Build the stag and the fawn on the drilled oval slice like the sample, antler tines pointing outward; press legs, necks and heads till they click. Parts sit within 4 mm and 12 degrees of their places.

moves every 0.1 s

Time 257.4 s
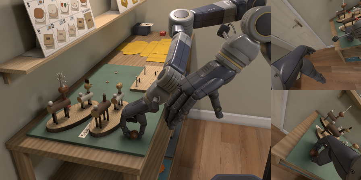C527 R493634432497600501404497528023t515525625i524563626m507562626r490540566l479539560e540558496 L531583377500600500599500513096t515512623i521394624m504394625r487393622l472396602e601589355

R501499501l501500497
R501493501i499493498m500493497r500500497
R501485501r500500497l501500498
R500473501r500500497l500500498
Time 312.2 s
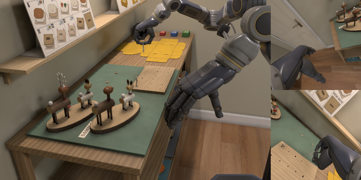C527 R505594554492600501402492516000t517537606i519554608m507544567r490541560l478541554e596577588 L531583377500600500599500513096t515512623i521394624m504394625r487393622l472396602e602589355

R495472486500492500500
R495478484500493500500e483483502
R495484482500494500500
R494488479500494500500
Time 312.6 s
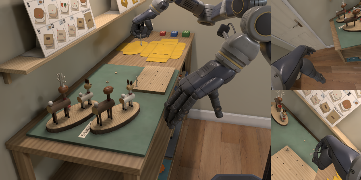C527 R502585546492600501400492506000t517537606i519554608m507544567r490541560l478541554e589570589 L531583377500600500599500513096t515512623i521394624m504394625r487393622l472396602e602589355

R492493474500492500500
R489497466500490500500
R487499459500489501500e473495489
R485500455499487501500e470494485
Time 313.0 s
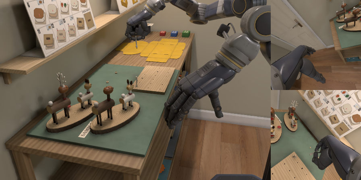C527 R497584533492600500401492492000t517537606i519554608m507544567r490541560l478541554e578567586 L531582377500600500599500513096t515512623i521394624m504394625r487393622l472396602e602589355

R485500452499486500500e468494482
R485499452500486500500e467494479
R485499452500486501500e468493477
R484499452500486501500
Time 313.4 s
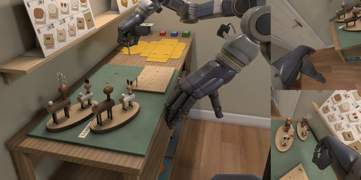C527 R488584508493600498405492469000t517537606i519554608m507544567r490541560l478541554e563564577 L531583377500600500599500513096t515512623i521394624m504394625r487393622l472396602e602589355

R485500452500486500500
R485500452499486500500
R484499453499486501500e475493470
R484499453500487501500
